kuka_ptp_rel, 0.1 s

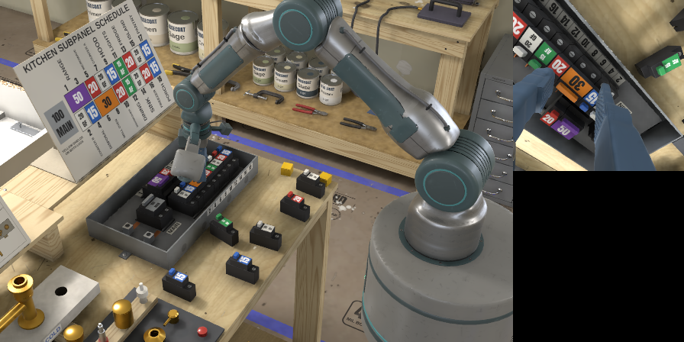R joints 1 48 90 0 41 -31, 646 -15 976, 1 0 -100, -50 87 -1, 57. Torso joints 312. Base. Camera -150 1102 2065, 39 -68 -62, -87 -49 0

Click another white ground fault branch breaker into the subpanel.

PTP_REL {A1 -0.32, A2 -1.54, A3 3.39, A4 -0.02, A5 -1.86, A6 11.29}
